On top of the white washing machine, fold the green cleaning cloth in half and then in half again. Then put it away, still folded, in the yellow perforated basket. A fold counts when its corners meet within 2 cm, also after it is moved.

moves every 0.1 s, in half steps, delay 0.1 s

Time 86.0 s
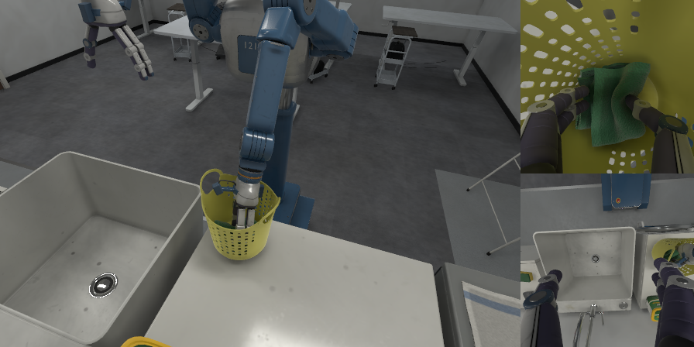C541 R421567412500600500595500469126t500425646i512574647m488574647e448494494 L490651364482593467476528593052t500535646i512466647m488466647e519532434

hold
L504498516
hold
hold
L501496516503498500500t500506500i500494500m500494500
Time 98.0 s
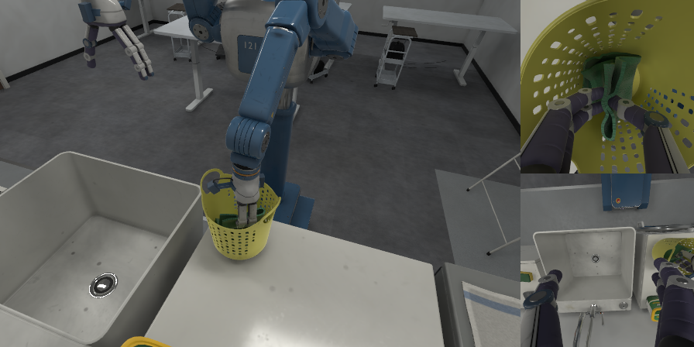C541 R421567413500600500595500469126t500425646i512574647m488574647e448494494 L494639364495600498475501597002t500510643i512490645m488490645e525532430

L500478506494500500500
L499486507
L499492507
L501498507499500501500
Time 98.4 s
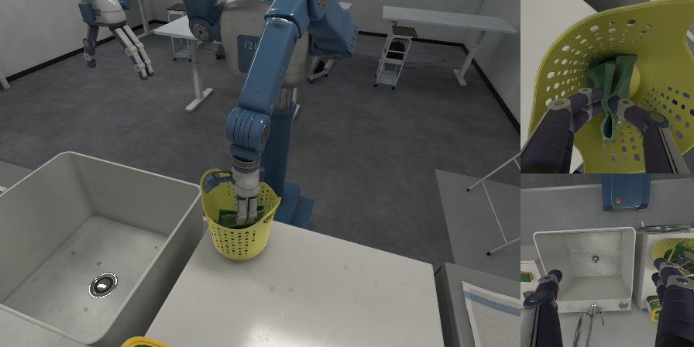C541 R421567413500600500595500469126t500425646i512574647m488574647e448494494 L493635364495600495475504597002t500510643i512490645m488490645e525528432

L500498506
hold
hold
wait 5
L499492510
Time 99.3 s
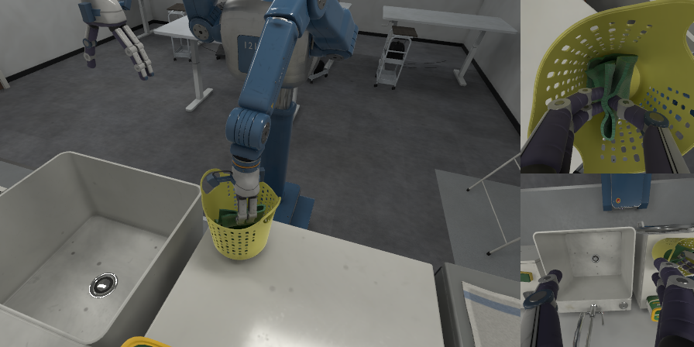C541 R421567413500600500595500469126t500425646i512574647m488574647e448494494 L494635364495600494475504597002t500510643i512490645m488490645e525528433

L496484516
L494480517
L494480517500502503500
L494482517
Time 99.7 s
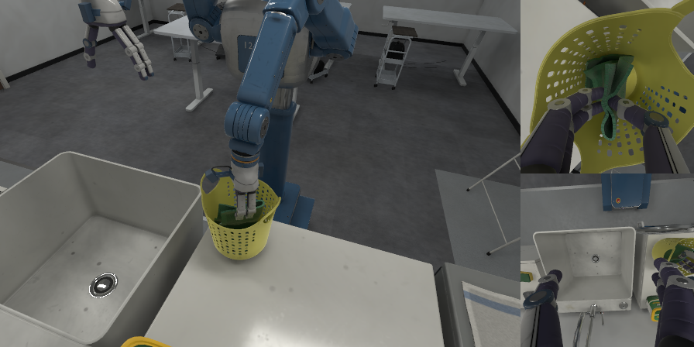C541 R421567413500600500595500469126t500425646i512574647m488574647e448494494 L493633366495600494475505597002t500510643i512490645m488490645e524526435

L494482517500500503500
L493482516501500504500
L493482518
L494482517
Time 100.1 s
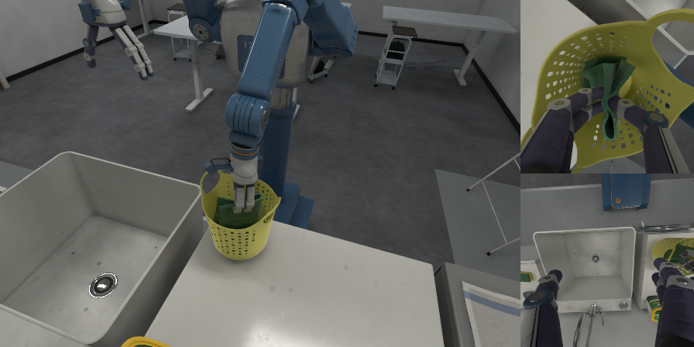C541 R421567413500600500595500469126t500425646i512574647m488574647e448494494 L491630368492600494475503597002t500510643i512490645m488490645e524523437

L493482516500500503500
hold
L499494507501502501500
hold
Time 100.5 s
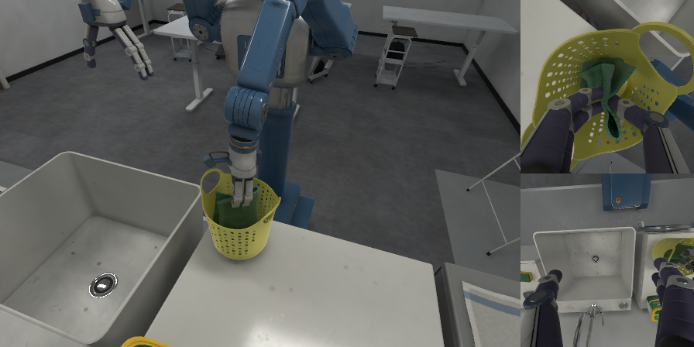C541 R421567413500600500595500469126t500425646i512574647m488574647e448494494 L490627370491599494474503597002t500510643i512490645m488490645e523521439

L500498506
hold
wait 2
L500490508500500503500
L500484508
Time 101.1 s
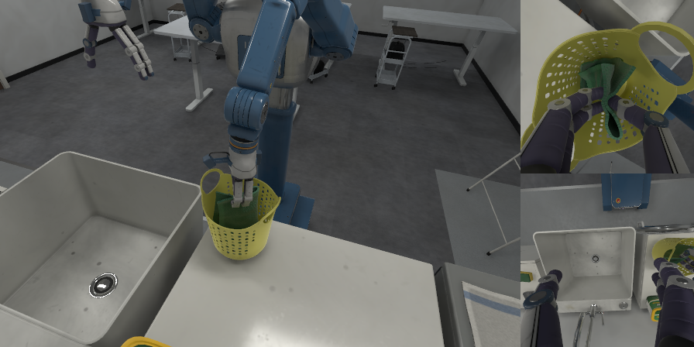C541 R421567413500600500595500469126t500425646i512574647m488574647e448494494 L491627370491600495475503597002t500510643i512490645m488490645e523521439

L499480510500500503500
L499480510
L499480510501502504500
L497480508
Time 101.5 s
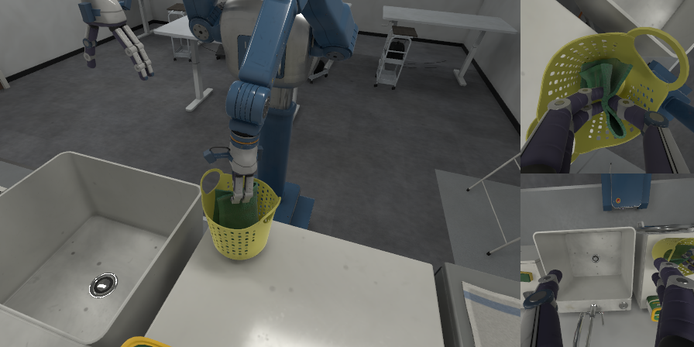C541 R421567412500600500595500469126t500425646i512574647m488574647e448494494 L490624370490599495474502597002t500510643i512490645m488490645e524519441

L497482508501500504500
L499484510
L500488508
hold
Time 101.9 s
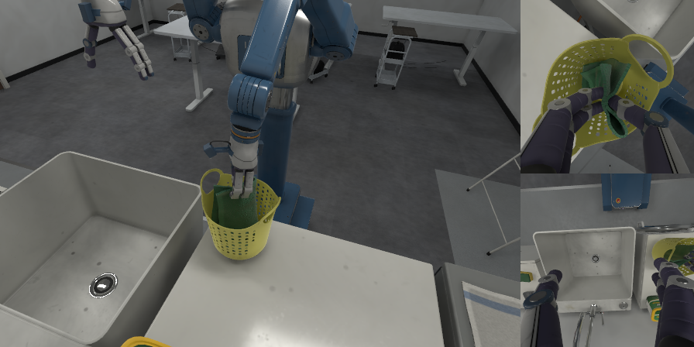C541 R421567412500600500595500469126t500425646i512574647m488574647e448494494 L490621371488599496474501597002t500510643i512490645m488490645e525517442

hold
hold
L501490504
L501482501
L503478500503502500500
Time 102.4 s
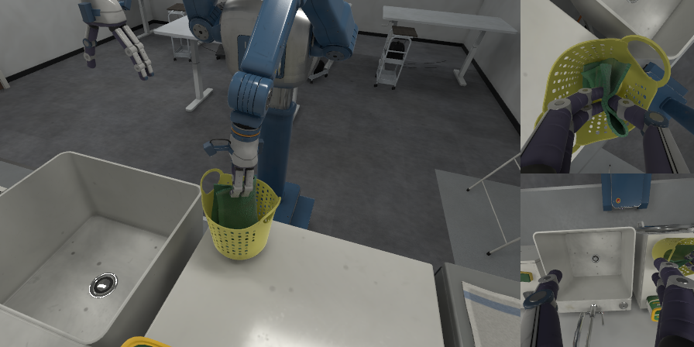C541 R421567412500600500595500469126t500425646i512574647m488574647e448494494 L490620371488599496474501597002t500510643i512490645m488490645e525517442

L503478500
L503478500503500500500
L503478500501500499500
L503478500501500499500
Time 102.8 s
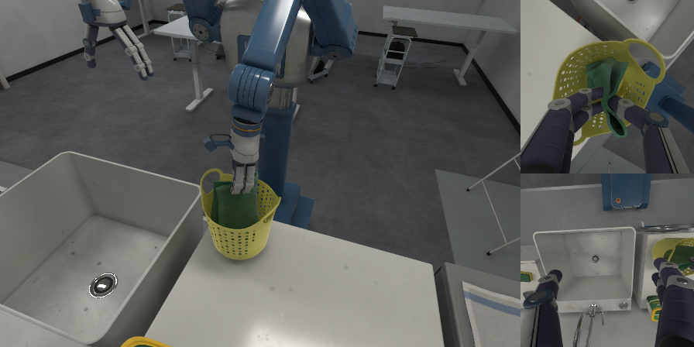C541 R421567413500600500595500469126t500425646i512574647m488574647e448494494 L491615369488599497475499597002t500510643i512490645m488490645e527516442

L501478501501500499500
L503478503
L503480500503502500500
L503480500
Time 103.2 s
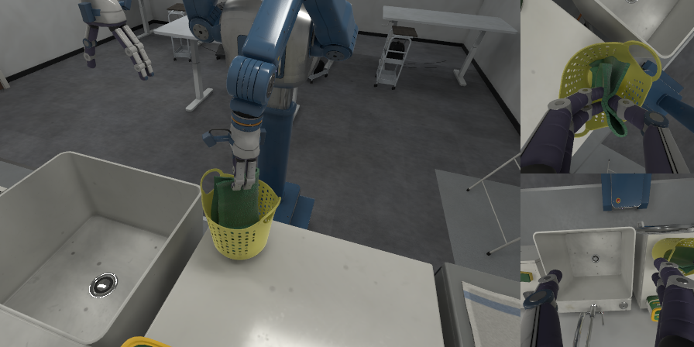C541 R421567413500600500595500469126t500425646i512574647m488574647e448494494 L491612369489599498474499597002t500510643i512490645m488490645e528516442

L503482500501500499500
L503486503
hold
hold
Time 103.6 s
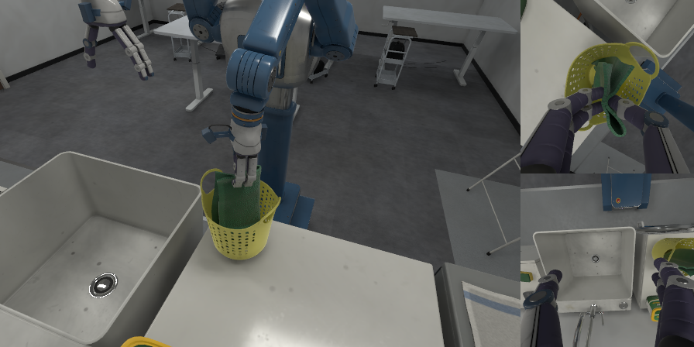C541 R421567412500600500595500469126t500425646i512574647m488574647e448494494 L492608367490599500475498597002t500510643i512490645m488490645e529515441

hold
hold
hold
hold
hold
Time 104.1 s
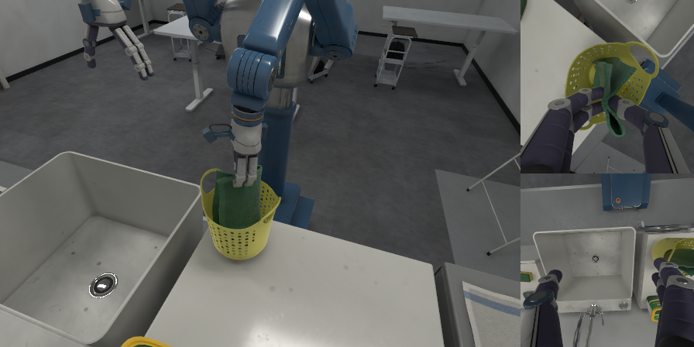C541 R421567413500600500595500469126t500425646i512574647m488574647e448494494 L492608367490599500474498597002t500510643i512490645m488490645e529515441

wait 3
L500496506
L500492503504502501500
L501486499507502501500
L503484494508500503500
L504482496508500503500
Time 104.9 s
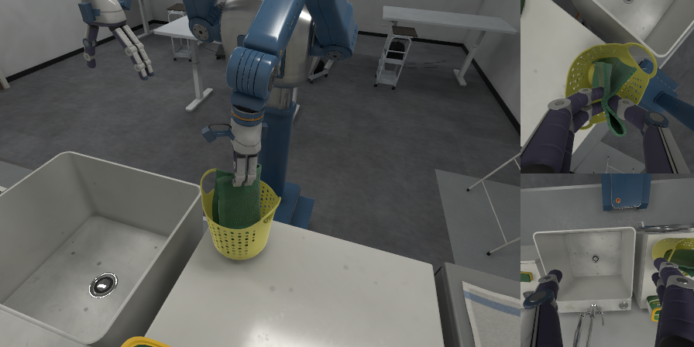C541 R421567413500600500595500469126t500425646i512574647m488574647e448494494 L492607367489599502475495597002t500510643i512490645m488490645e529516439

L504482496508500503500
L504484499506500503500
L501488501504500501500
L500494506
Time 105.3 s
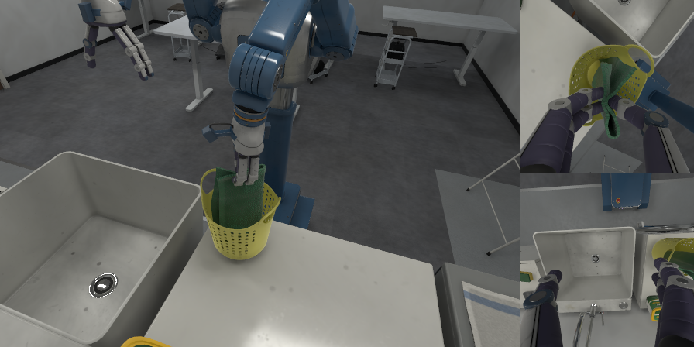C541 R421567412500600500595500469126t500425646i512574647m488574647e448494494 L493604365488599508475489596002t500510643i512490645m488490645e532518436

hold
Li500503499
hold
hold
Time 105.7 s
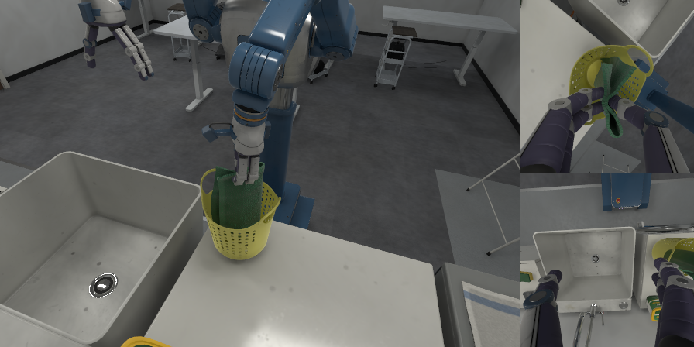C541 R421567413500600500595500469126t500425646i512574647m488574647e448494494 L493603365488599509475488596002t500510643i512490645m488490645e532519435

hold
hold
hold
hold
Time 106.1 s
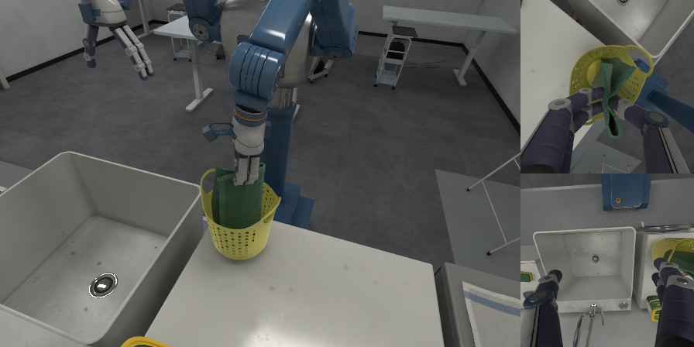C541 R421567413500600500595500469126t500425646i512574647m488574647e448494494 L493603365488599509475488596002t500510643i512490645m488490645e532519435

hold
hold
hold
hold
L500482508496510501500
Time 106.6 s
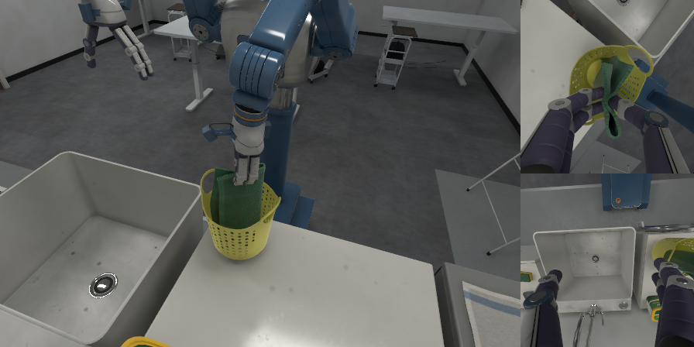C541 R421567413500600500595500469126t500425646i512574647m488574647e448494494 L493603365488599509475488596002t500510643i512490645m488490645e532519435

L500466508493518501500
L500452511492526500500
L499446513489530500500m500503499
L499440513487534499500
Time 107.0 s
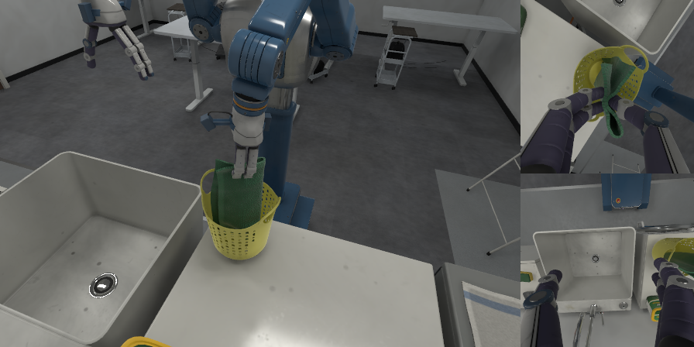C541 R421567412500600500595500469126t500425646i512574647m488574647e448494494 L493598365488599506486492599002t500510643i512490645m488491645e532516438

L499438513487536499500
L500438511489536500500
L503438511489536500500
L504434510489536503500
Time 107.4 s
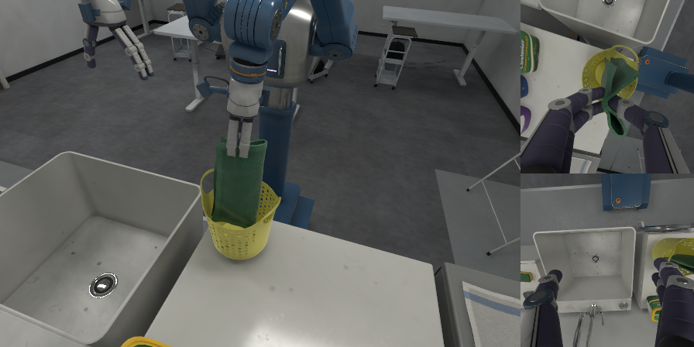C541 R421567413500600500595500469126t500425646i512574647m488574647e448494494 L492586366490599500510501599002t500510643i512490645m488491645e532510444

L504432510490536504500
L504430510493538504500t500496499
L504432510493538504500
L506438508493536504500m500503499
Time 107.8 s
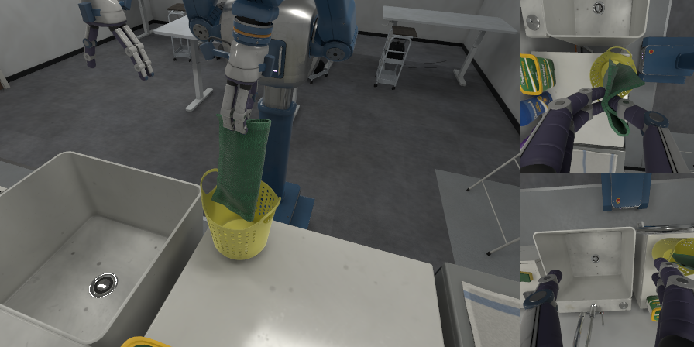C541 R421567413500600500595500469126t500425646i512574647m488574647e448494494 L492573366487599496533508594002t500510643i512490645m488491645e535506449

L507444510493536504500i500504499
L510456510493538504500
L513466510493538504500
L521474507494536503500m500504499
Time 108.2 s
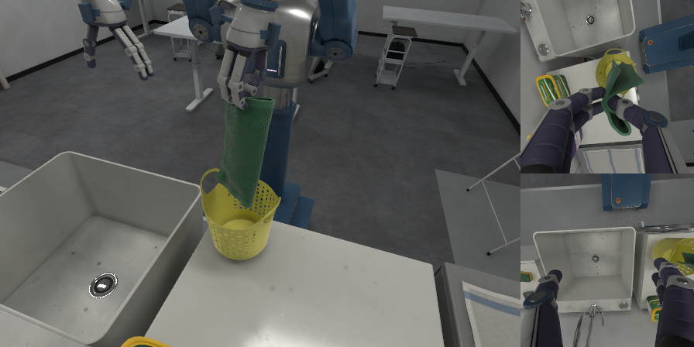C541 R421567413500600500595500469126t500425646i512574647m488574647e448494494 L494560367483598494559515579001t500509643i512490645m488491645e538503450

L531478506499536501500
L542482503499538501500t500496499
L552484501499538501500i500504499
L557486503497538500500
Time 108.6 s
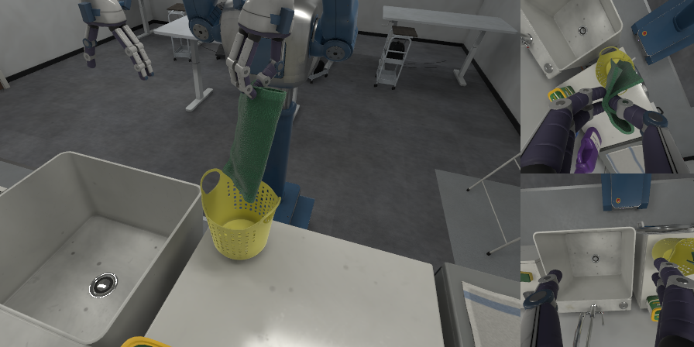C541 R421567413500600500595500469126t500425646i512574647m488574647e448494494 L499556367480598497578518561001t500509644i512491645m488492645e543502450

L557488503497538500500t500495498i500505499m500504499
L552494504497538500500
L551498503499536499500i500505498
L554508503500536497500m500504499
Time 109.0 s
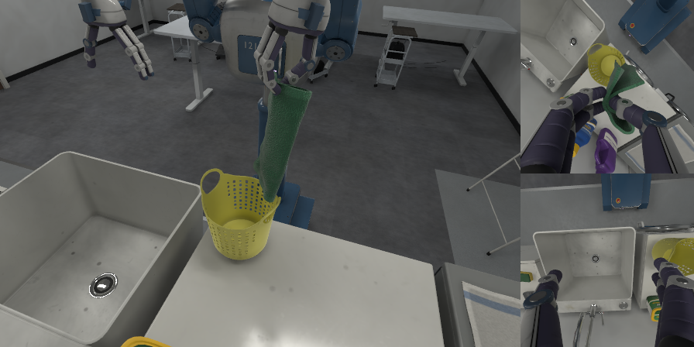C541 R421567413500600500595500469126t500425646i512574647m488574647e448494494 L510553367479598501591520537001t500509644i512491646m488492645e550501448

L557516503501538496500i500505498
L558526504500538494500
L552532504500536494500t500494498
L545536506500536494500
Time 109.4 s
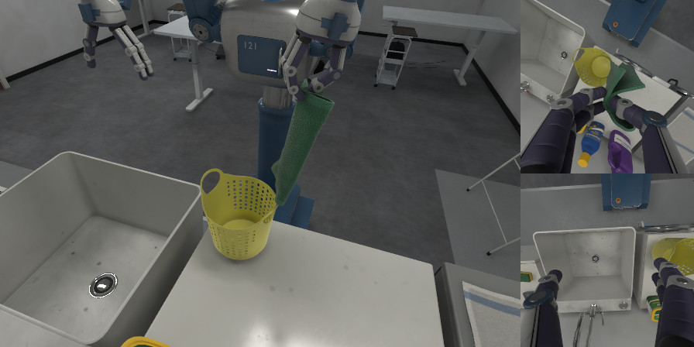C541 R421567412500600500595500469126t500425646i512574647m488574647e448494494 L522557366482598507598517511001t500509644i512491646m488492646e556501446

L537542506500536494500
L525556506500530494500m500505498
L516570507500524494500i500506498
L511578509500518494500
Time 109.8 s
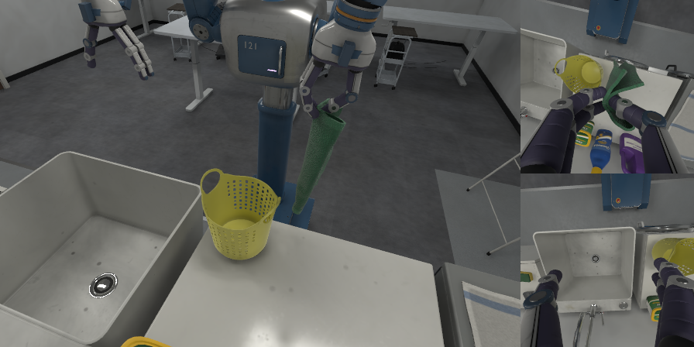C541 R421567413500600500595500469126t500425646i512574647m488574647e448494494 L529566366488599511598514486000t500509644i512491646m488492646e559502444

L510576507500512497500
L507570504500508497500
L506564506499508499500
L504560507499508499500
